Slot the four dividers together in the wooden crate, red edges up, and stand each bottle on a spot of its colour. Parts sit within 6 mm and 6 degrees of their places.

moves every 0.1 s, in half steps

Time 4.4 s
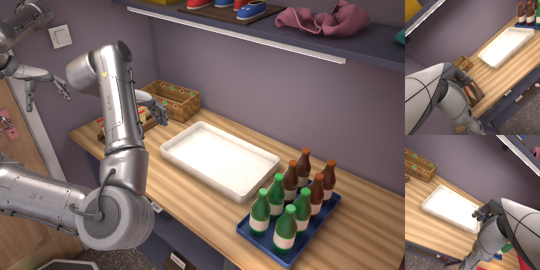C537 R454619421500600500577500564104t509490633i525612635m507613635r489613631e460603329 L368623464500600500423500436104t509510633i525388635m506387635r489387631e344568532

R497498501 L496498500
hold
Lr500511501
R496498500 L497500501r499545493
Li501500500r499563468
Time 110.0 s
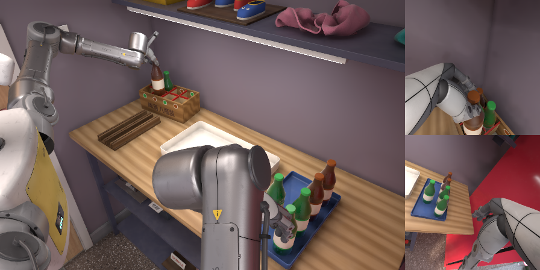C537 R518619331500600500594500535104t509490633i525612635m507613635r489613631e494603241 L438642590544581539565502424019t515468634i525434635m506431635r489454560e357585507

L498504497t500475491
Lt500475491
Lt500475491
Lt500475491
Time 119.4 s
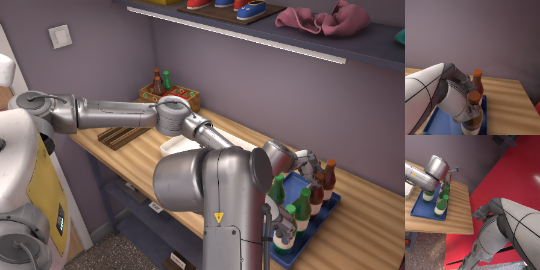C537 R518619330500600500594500535104t509490633i525612635m507613635r489613631e494603241 L586666413559579482467503406020t515468634i526434635m507431635r489456567e472625444

L496472501t502477492i498512496r500500497e504480499
L497450502t502475492r500499497
L497428502t502475492r500499497
L491412504t502475491r500499497
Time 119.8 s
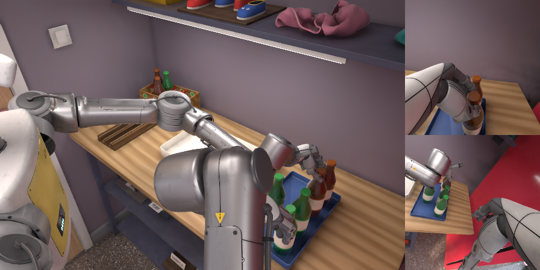C537 R519619330500600500594500535104t509490633i525612635m507613635r489613631e494603241 L586659413559579482467502406019t515469634i526435635m507432635r489455563e472621446

L486396512500498500500t502475491r500499498e502444513
L475398531500494500500t502475491
L462408550500490500500t502475491r500499499
L447432571500486500500t502475491
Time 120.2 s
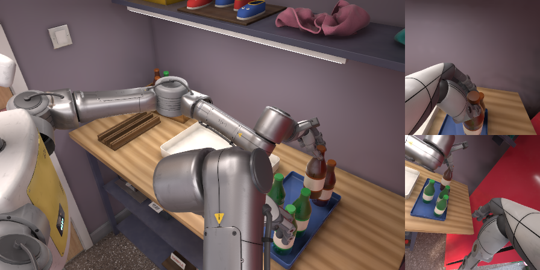C537 R519619330500600500594500535104t509490633i525612635m507613635r489613631e494603241 L583642417559579483470503405019t515469634i526435635m507431636r489454561e471611452

L440458585500482500500t502475491e471486564
L435480593499480503500t502475491e465496565
Re502508503 L434490594499480503500t502475491e460500566
L432498595498480501500t502475491m500513494e459502567
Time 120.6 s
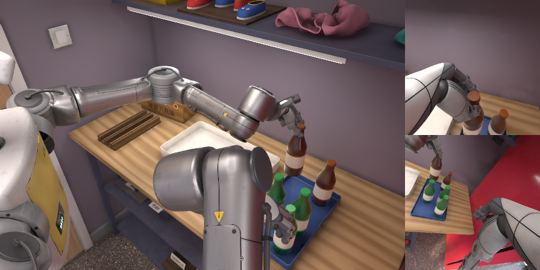C537 R518619330500600500594500535104t509490633i525612635m507613635r489613631e494603241 L570634436561579492484502401019t515469634i526435635m507431636r489454560e464609467

L432498595500480500500t502475491e456504564
L432496595501480502500t502475491i498511496e455506558
L432498595501480502500t502475491e455502555
L432500595500480500500t502475491e452502554
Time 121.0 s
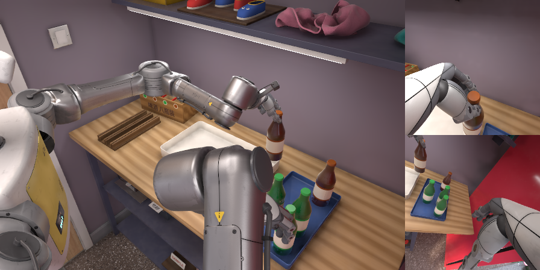C537 R519619330500600500594500535104t509490633i525612635m507613635r489613631e494603241 L557634456561579500497502400019t515469634i526435635m507431635r489454560e454609480

L432500595498480501500t502475491e447506553
L434494594499480503500t502475491e450502547
L434498594501480502500t502475491e450498544
L434496594501480502500t502475491e445500543
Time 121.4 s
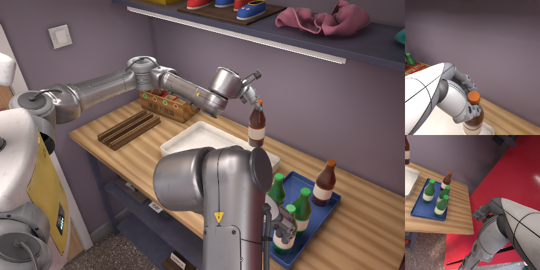C537 R518619330500600500594500535104t509490633i525612635m507613635r489613631e494603241 L544634475560579508511502401019t515469634i526435635m507432635r489454560e442610491

L434496594500480500500t502475491e443500541
L434496594498480501500t502475491e446498537
L434496591500480500500t502475491e448496533
L434494591501478502500t502475491m499514494e445492530
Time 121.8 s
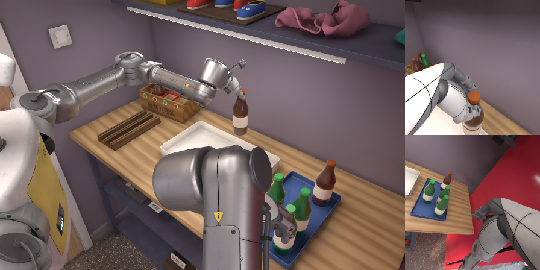C537 R518619330500600500594500535104t509490633i525612635m507613635r489613631e494603241 L531634495558580516525502403019t515469634i526435635m507432635r489454560e429609500

L434496591501480502500t502475491e444492528
L434496591500480500500t502475491e443488527
L434494591500480500500t502475492
L434494591501480502500t502475492
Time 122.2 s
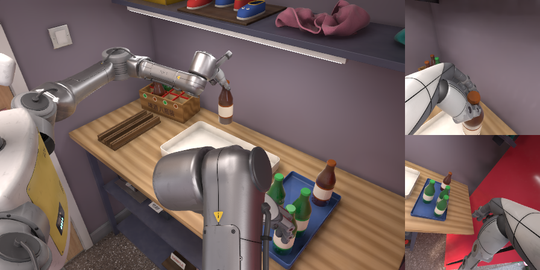C537 R518619330500600500594500535104t509490633i525612635m507613635r489613631e494603241 L518634515555580524538502408019t515469634i526435635m507432635r489454560e417607506

L434494591501480502500t502475492
L436496590500480500500t502475492i498510497e451488517
L436494590500480500500t502475491e454486514
L434494591500480500500t502475491e456490511
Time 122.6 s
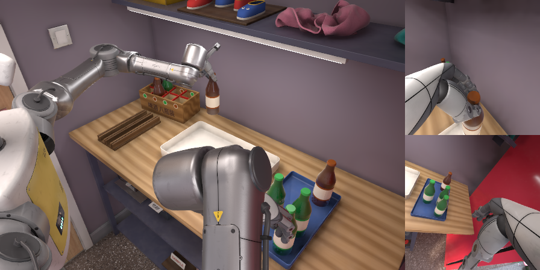C537 R518619330500600500594500535104t509490633i525612635m507613635r489613631e494603241 L507634532551580531549502413019t515469634i525435635m507432635r489454560e405605510

L435492589501480502500t502475491e464492508
L435496589501480502500t502475491e466492507
L435492589500480500500t502475492e467490505
L435496589500480500500t502475492e473490504
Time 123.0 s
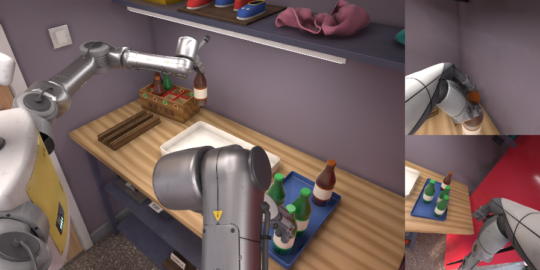C537 R518619330500600500594500535104t509490633i525612635m507613635r489613631e494603241 L492635554545581538562502422019t515469634i525434636m507432635r489454560e396602511

L433492587503480501500t502475491e478494503
L433492587503480501500t502475491e479492502
L431494586500480500500t502475491
L434496584500480500500t502475491
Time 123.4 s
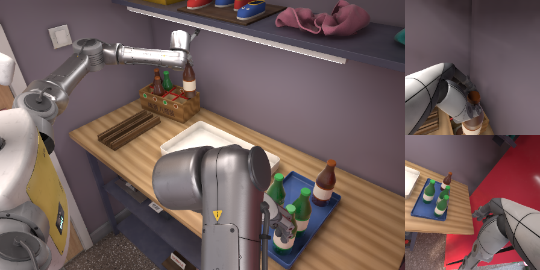C537 R518619330500600500594500535104t509490633i525612635m507613635r489613631e494603241 L480634571540581544571502430019t515469634i525434636m507432635r489454560e391600512

L436498580501482502500t502475491
L444500570503484501500t502475491
L450500558502486499500t502476491i499510496
L462500543502488499500t502476491
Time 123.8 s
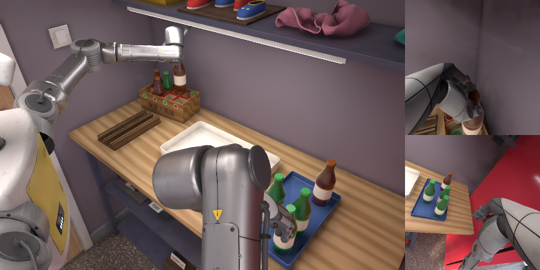C537 R518619331500600500594500535104t509490633i525612635m507613635r489613631e494603242 L466636589534581548580502440019t515469634i525435635m507431635r489454560e389601512

L473498531501492502500t502475491
L484496516501494502500t502475492
L492494503t502475492i498509497
Lt502475492
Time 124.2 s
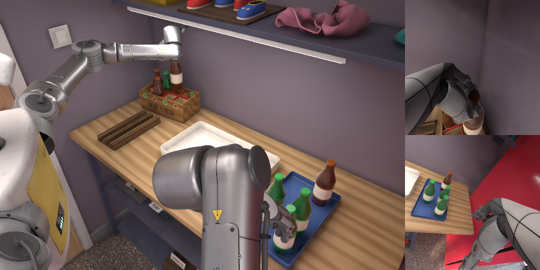C537 R518619331500600500594500535104t509490633i525612635m507613635r489613631e494603241 L463636594531581550583503444019t515469634i526435635m507432635r489454560e390602512

Lt502475491
Lt502475491
Lt502475491m498514493
Lt502475492
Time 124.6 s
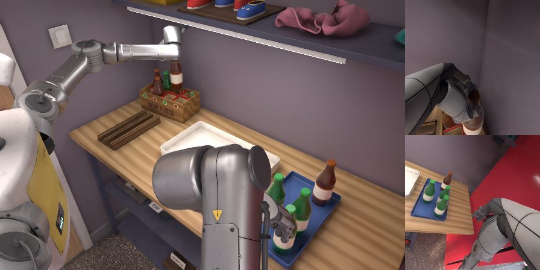C537 R518619330500600500594500535104t509490633i525612635m507613635r489613631e494603241 L462636594531581550583503444019t515469634i526435635m507432635r489454560e390602512

Lt502476492
Lt502476492m500514494
L500492493t502475492
L500490490t502475492
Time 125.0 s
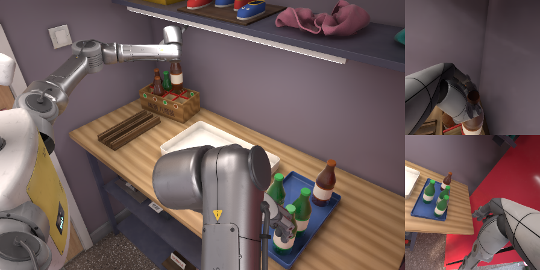C537 R518619331500600500594500535104t509490633i525612635m507613635r489613631e494603242 L463636594531581550583503444019t515469634i526435635m505432635r489454560e390602512

Lt501476492e504496499
Lt501476491
Lt501476491
Lt501476491
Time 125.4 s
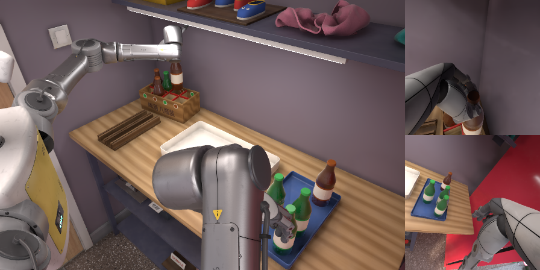C537 R518619330500600500594500535104t509490633i525612635m507613635r489613631e494603241 L463636593531581550583503444019t515469634i526435635m506432635r489454560e390601512

L498494497t501476492
L498496497t501476492
L496498498t501476492
L496502501t501476492
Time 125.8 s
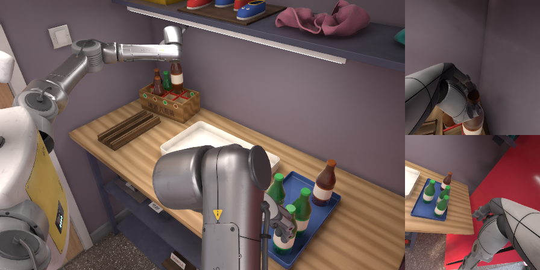C537 R518619331500600500594500535104t509490633i525612635m507613635r489613631e494603241 L463636594531581550583503444019t515469634i526435635m506432635r489454560e390602512

L496504501t501476492m500514493
L497504499t501476492
L496506498t501476492
L498510497t500476492
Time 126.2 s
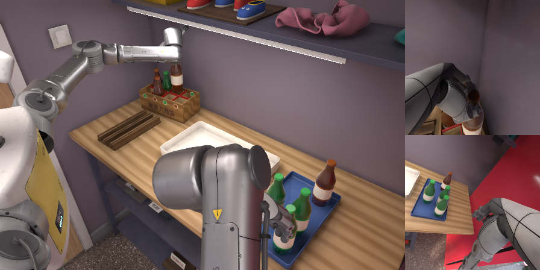C537 R518619331500600500594500535104t509490633i525612635m507613635r489613631e494603241 L463639595531581550583503444019t515469634i526435635m506432635r489454560e390603512

L497516495t500476492
L497520495t500476492
L497516495t500476492
L499506496t500476492
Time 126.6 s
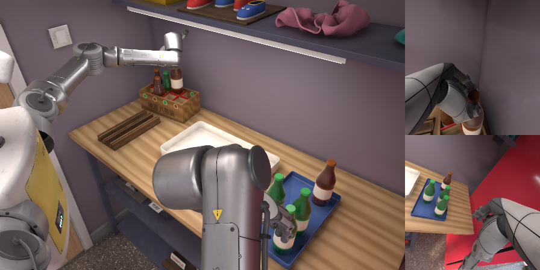C537 R518619330500600500594500535104t509490633i525612635m507613635r489613631e494603241 L462643595531581550583503444019t515469634i526435635m506432635r489454560e390605512

Lt500476492
Lt500476492
L497492495t500476491
Lt500476491
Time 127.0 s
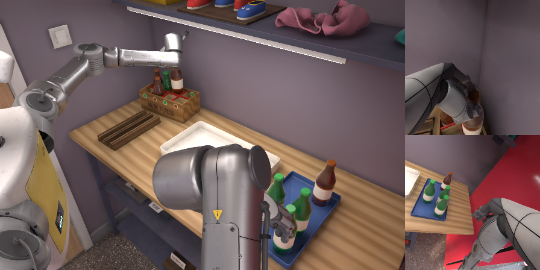C537 R518619330500600500594500535104t509490633i525612635m507613635r489613631e494603241 L463644595531581550583503444019t515469634i526435635m506432635r489454560e390605512

Lt500476492
Lt500476492
L495492496t500476492
Lt500476492
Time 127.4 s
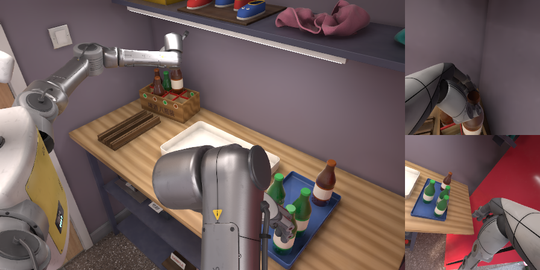C537 R518619331500600500594500535104t509490633i525612635m507613635r489613631e494603241 L462644595531581550583503444019t515469634i526435635m506432635r489454560e390605512

Lt499476492
Lt499476492
L499496496t499476492
L499516496t499476492
